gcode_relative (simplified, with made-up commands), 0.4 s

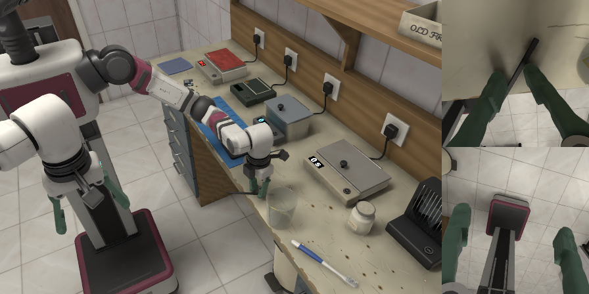R 525 52 326, 0 0 -100, 0 -100 0, 100. L 401 484 22, 2 -1 -100, 99 15 2, 22. Camera 974 122 808, -68 30 -67, 44 90 -5

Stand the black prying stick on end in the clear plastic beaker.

T1 G91 G1 X-0.7 Y1.1 Z-0.2 A0.0 B0.0 C0.1 S100.0
T2 G91 G1 X-17.1 Y-23.3 Z4.3 A13.0 B-0.3 C-16.7 S16.7
